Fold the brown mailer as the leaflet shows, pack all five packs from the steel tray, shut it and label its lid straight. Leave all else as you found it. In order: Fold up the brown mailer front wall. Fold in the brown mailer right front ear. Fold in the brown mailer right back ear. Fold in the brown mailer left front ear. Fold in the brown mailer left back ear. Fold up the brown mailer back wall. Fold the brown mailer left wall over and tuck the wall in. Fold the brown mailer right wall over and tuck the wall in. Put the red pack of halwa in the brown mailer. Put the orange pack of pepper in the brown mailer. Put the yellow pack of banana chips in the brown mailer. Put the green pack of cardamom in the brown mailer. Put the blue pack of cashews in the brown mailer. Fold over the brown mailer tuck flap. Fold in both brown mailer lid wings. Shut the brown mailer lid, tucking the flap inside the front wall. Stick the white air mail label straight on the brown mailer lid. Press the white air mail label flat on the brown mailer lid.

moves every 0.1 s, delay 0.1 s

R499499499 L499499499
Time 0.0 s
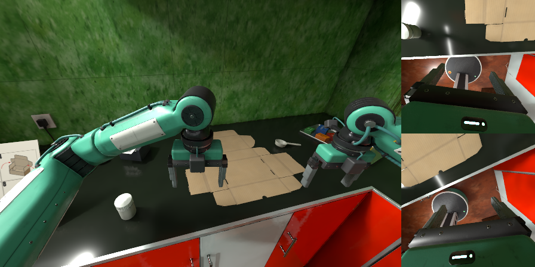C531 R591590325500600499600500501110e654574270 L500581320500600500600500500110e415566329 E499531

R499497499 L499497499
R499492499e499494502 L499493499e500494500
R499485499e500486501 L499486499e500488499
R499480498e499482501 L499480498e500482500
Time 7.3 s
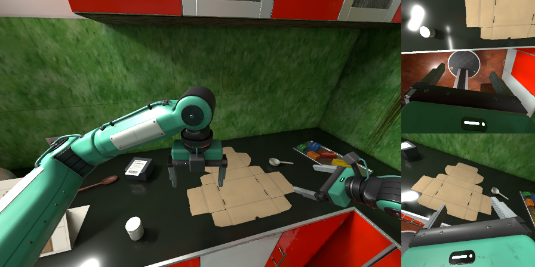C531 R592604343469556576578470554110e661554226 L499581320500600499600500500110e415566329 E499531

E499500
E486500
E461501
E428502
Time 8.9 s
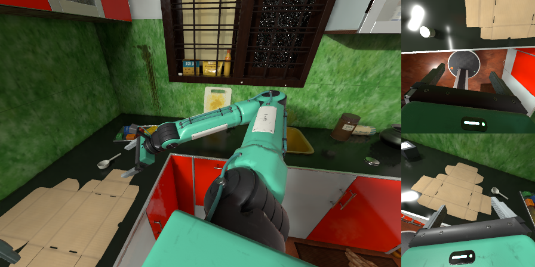C533 R429603358417556500480469593110e564553376 L415581263501600500538500592110e374566189 E432533

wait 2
B500499500
B501495502
B502487506
B504477509
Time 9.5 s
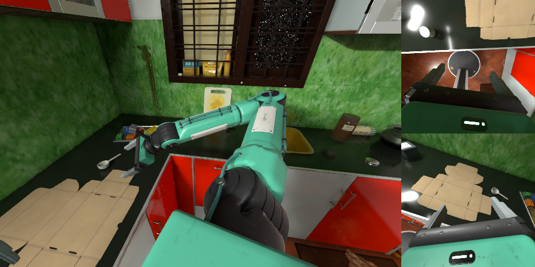C533 R429602358417556501480469593110e564553378 L415581263501600500538500592110e374566190 E432533

B506468512
B508460515
B509454518
B510448521
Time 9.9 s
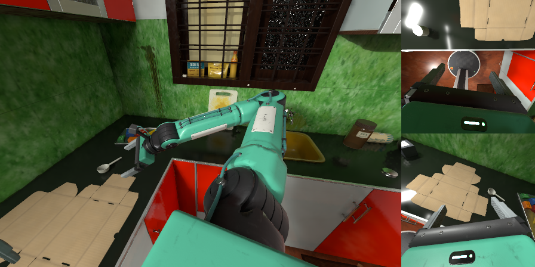C533 R429603358417556500480469593110e563553377 L415581263501600500538500592110e374566189 E432533

B511443523
B512440524
B512436525
B512435525
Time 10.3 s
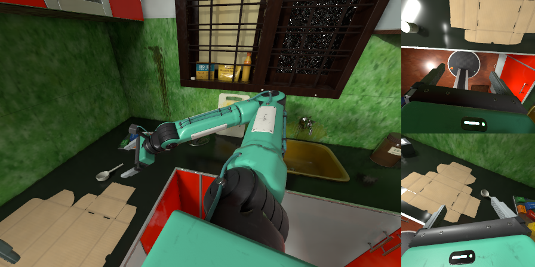C533 R429603358417556500480469593110e564553377 L415581263501600500538500592110e374566189 E432533

B513435525
B512437525
B512440524
B511444522
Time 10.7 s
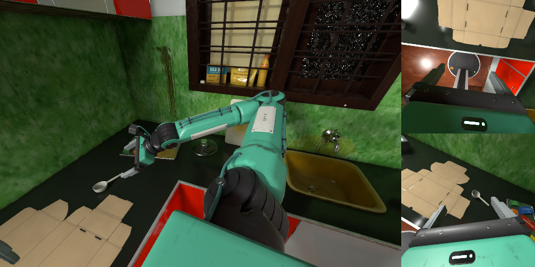C533 R428603357417556500480470593110e563553376 L415581263500600500538500592110e373566188 E432533

R500498497 B510449520
B508456518
B507462515
B505470512
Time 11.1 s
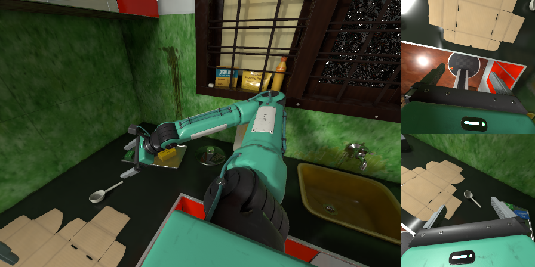C533 R428603357417556500480470593110e563553376 L415581262500600500538500592110e374566188 E432533

B504479508
B502488505
hold
hold
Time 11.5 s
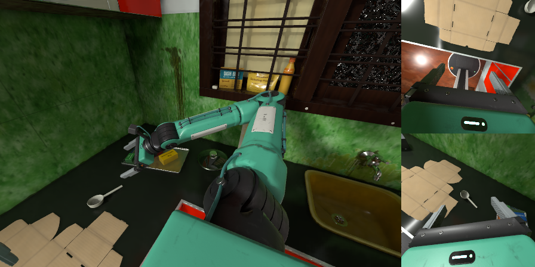C533 R428603357417556500480470593110e563553376 L415581262500600500538500592110e374566187 E432533

hold
hold
hold
E505502
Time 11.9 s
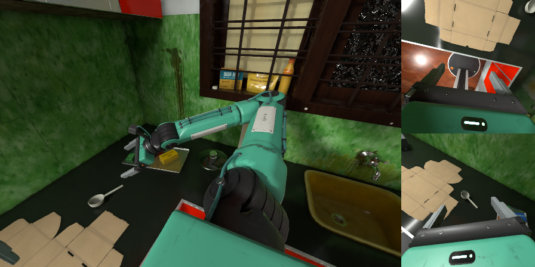C533 R429603358417556500480469593110e564553376 L415581263501600500538500592110e374566189 E432533

E523507
E551514
R500498497 E584523
E613532
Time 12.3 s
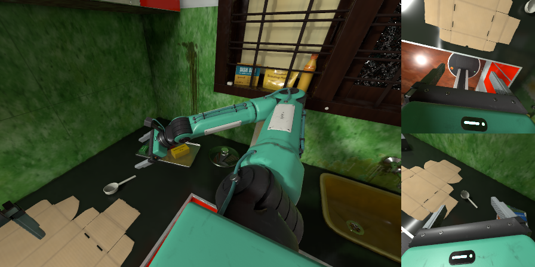C536 R453601369419556515497469595110e589552363 L423579278500600500554500584110e369564213 E442536

E635538
E644540
E643539
E629536
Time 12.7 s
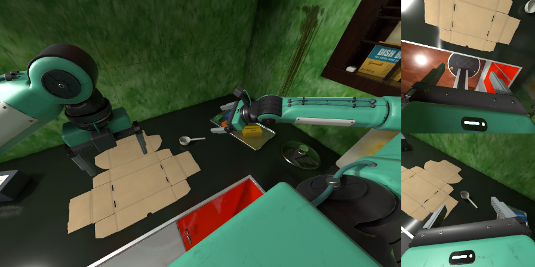C546 R542598372442556559552469580110e650549289 L465576315500600500593500538110e383561293 E477546

L499499498 E605529
E571520
hold
hold
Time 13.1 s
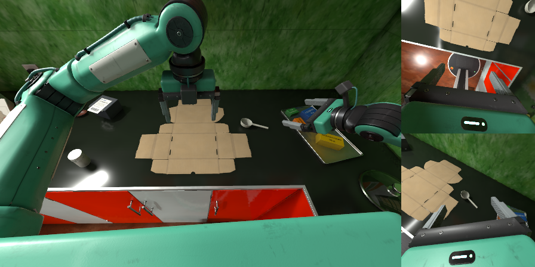C552 R591596348468556576578469555110e661547231 L499574324500600499600500501110e414559332 E499552

hold
hold
hold
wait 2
R480506492496496496488 L496512511500510500500e490498498
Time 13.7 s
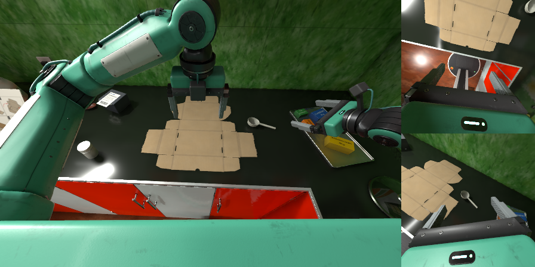C552 R593596346469556577579469554110e661547228 L500574324500600500600500499110e416559334 E500552

R461514486491491491475e502524529 L493524523500520500500e480492495
R454517485489490490500 L491527529500523500500e478489495
R455517485490490490488 L492526529500523500497
R455518483490490490500 L493528527500523500500
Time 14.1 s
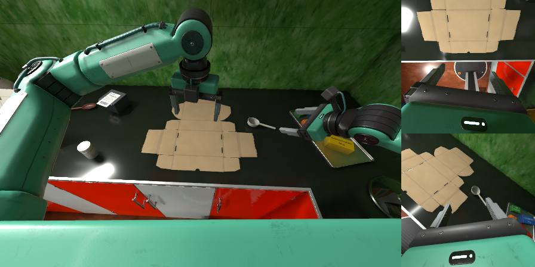C552 R576603341468571563566468569073e662559243 L498585336500600499594500467107e409557332 E500552

R455516483489490490488 L494527526501523499500
R455516483489490490500 L494527527501523499500e488486497
R454517483490490489487 L492527528500524500497e492484498
R455517484490490489500e469533562 L492525528501523500500e497504500
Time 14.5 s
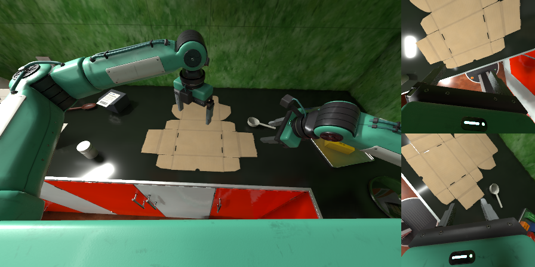C552 R556610334472584546549471582048e654577268 L496597348500600499576500435104e405556331 E500552

R456517484489490490488 L493528527501523500500
R456516484489491490500 L493527527500523500500
R455517483489490490488 L493527527500523500500
R455516484490490490500 L493527527501524499500
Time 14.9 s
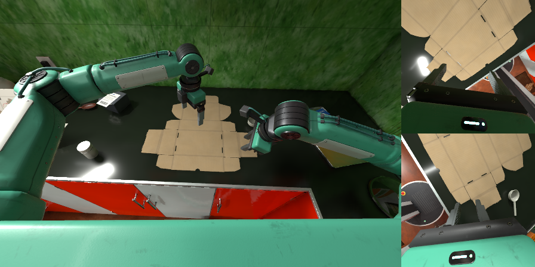C552 R537619327480594527532480593024e636589294 L494610361499600499549500413104e405562330 E500552

R456516484490490490488 L493527526501524499497
R456516483490490490500 L493527526501523500500
R456516483490491490488e445501539 L494526527501523500500
R457516484490491490500e447486538 L494526527500523500500
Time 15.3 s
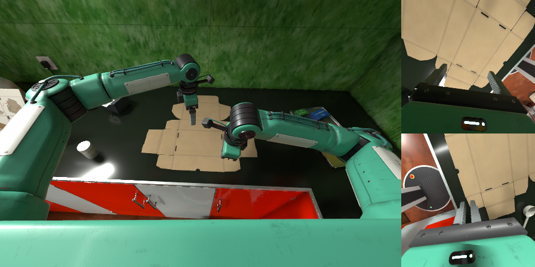C552 R517626320492599510515492599000e612593313 L491623374500600500515500401101e408568330 E500552

R460515485491491491500e451482533 L494525526500521500500
R476509490494494495500e470489518 L497515515501513500500
R493501496e492496505 L499504504
hold
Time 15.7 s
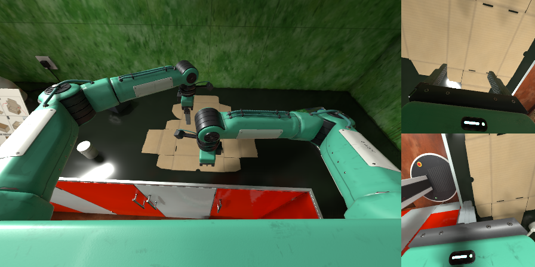C552 R507631316501600500505500600000e598588322 L490631381500600500494500400101e411570330 E500552

hold
hold
R499500500
R499501500
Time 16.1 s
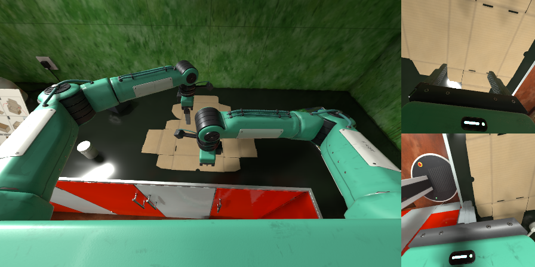C552 R507631316500600500506500600000e598588322 L490630381500600500495500400101e410570331 E500552

R500501500 L500498498
hold
hold
hold
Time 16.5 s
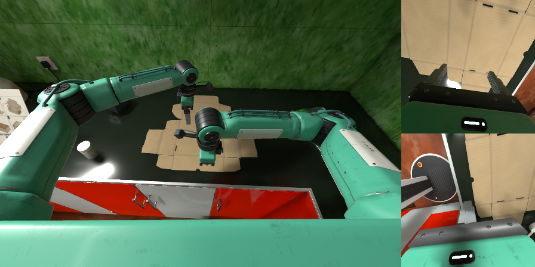C552 R507631317500600500506500600000e598588322 L490630381500600500495500400101e410570331 E500552

R499520499 L501521499
R498541499 L502542499500501500500e509521499
R498549500 L503551500e510523498
R498548500500501500500 L503548500
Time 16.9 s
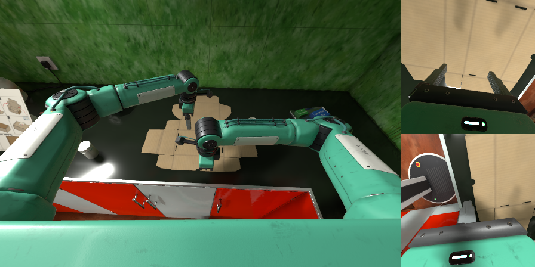C552 R506646317500600500506500600000e598595319 L491645381500600500494500400101e413577330 E500552

R498546498 L502543499
R498541498 L501534499
R498529498 L501524499
R499517499 L501516499
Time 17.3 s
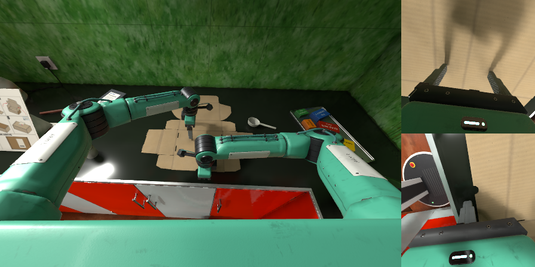C552 R505663317500600500506500600000e598604315 L491661381500600500494500400101e416585329 E500552

R500509499 L500508499
hold
R500510499
hold
R500509500
R501507502
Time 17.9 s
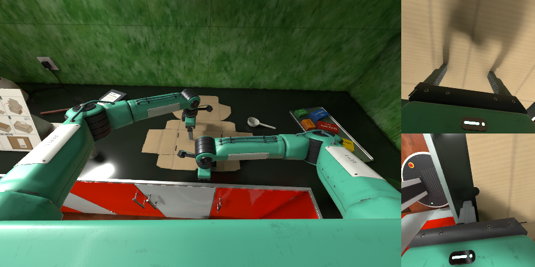C552 R505663318500600500506500600000e598604316 L491661383500600500494500400101e417586330 E500552

R503505504
R504503507
R505501509
R505500510
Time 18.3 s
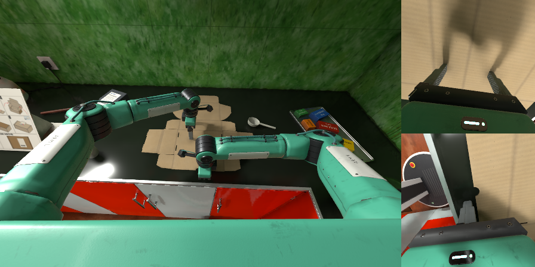C552 R506663319500600499506501600000e599603316 L492661383500600500494500400101e417586330 E500552

R503500508
R501500507
R501500507
R501497507
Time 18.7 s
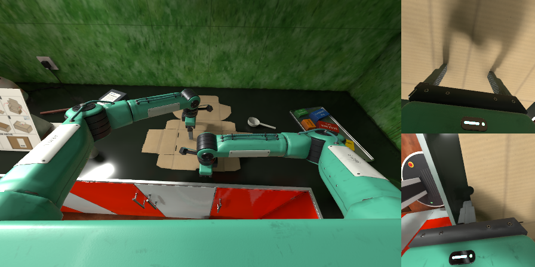C552 R506663321500600499506501600000e599603316 L492661383500600500494500400101e417586330 E500552

R501493506
R500486506
R500480508
R500475512e500484508
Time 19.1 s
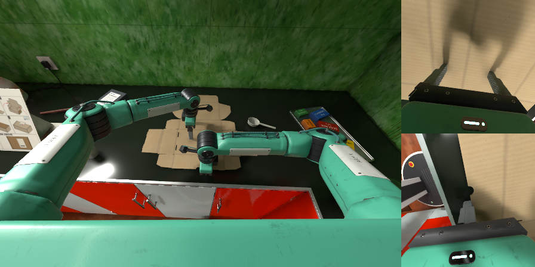C552 R507659322500600499506501600000e599600317 L492661383500600500494500400100e417586330 E500552

R499475514
R499483511
R499495503
R498506489
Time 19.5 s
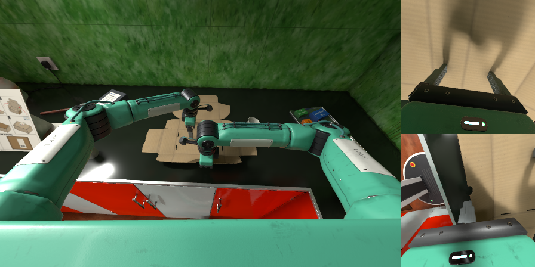C552 R507652325501600499506501600000e599597319 L492661383500600500494500400100e417586330 E500552

R498514478
R499521482
R500524492
R500516498
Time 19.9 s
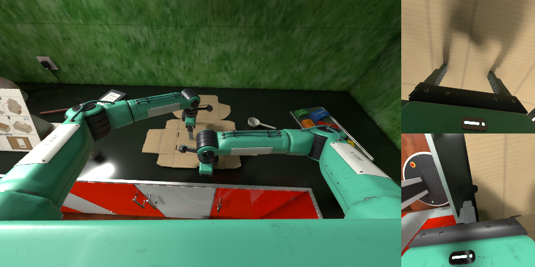C552 R506660318500600500507500600000e599602316 L492661382500600500494500400100e417586329 E500552

R500505499
hold
hold
hold
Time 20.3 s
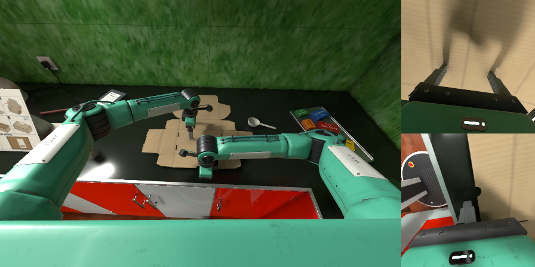C552 R507662318500600500506500600000e599603315 L492661382500600500494500400100e417586329 E500552

hold
hold
R501499499
hold
R500499500
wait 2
R501499504500499500500
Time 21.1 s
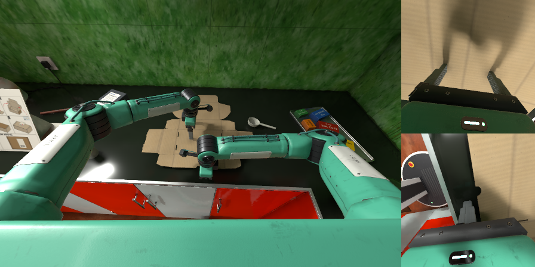C552 R507662318500600500506500600000e599603315 L492661382500600500494500400100e417586329 E500552

R502499508
R503500510
R503498510500499500500
R502490508
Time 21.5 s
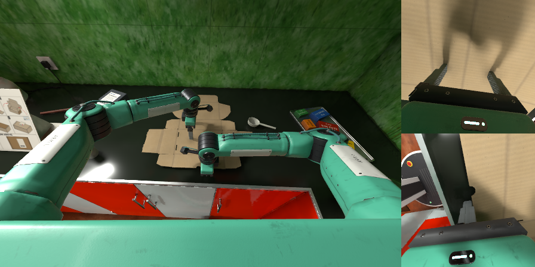C552 R508662322500600500505500600000e600601316 L492661382500600500494500400100e417586329 E500552

R501481509
R501477514
R501476519
R501478526
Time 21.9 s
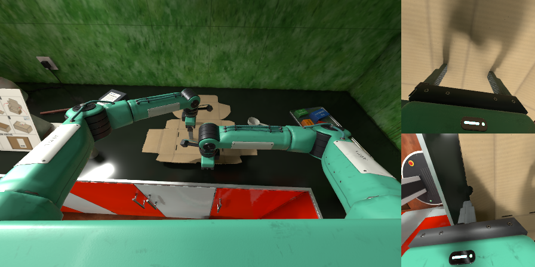C552 R508653327500600499504501600000e600597318 L492661383500600500494500400100e417586330 E500552

R501481530503501500500
R501488530509501500500e500486506
R501496525515500499500
R502500523518500499500
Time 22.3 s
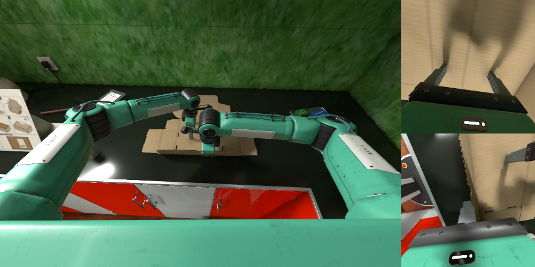C552 R508647337500600508505492600000e600592320 L492661383500600500494500400100e417586329 E500552

R501502522518500499500
R502505522518501499500
R501507521518501499500
R501512521516500499500
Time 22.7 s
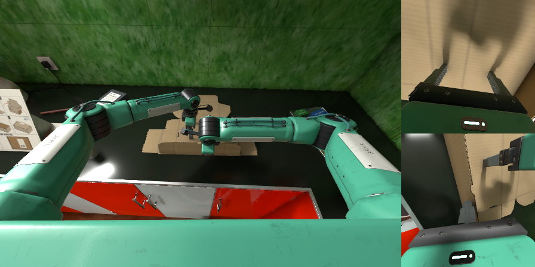C552 R509649347502593537505463593000e600591321 L492661383500600500494500400100e417586329 E500552

R501516521512500499500
R501519518506500500500
R501519514502500500500
R501514509
